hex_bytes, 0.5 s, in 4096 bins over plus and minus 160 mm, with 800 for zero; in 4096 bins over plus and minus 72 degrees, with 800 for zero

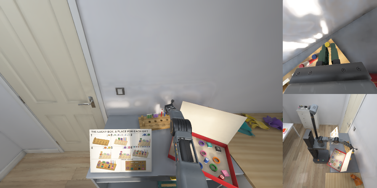R 292 697 760, 22 76 61, 94 1 -35, 10. Base. Camera 808, 0 53 85, 100 0 0

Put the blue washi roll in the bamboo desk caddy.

800800800800800800BB6800800800
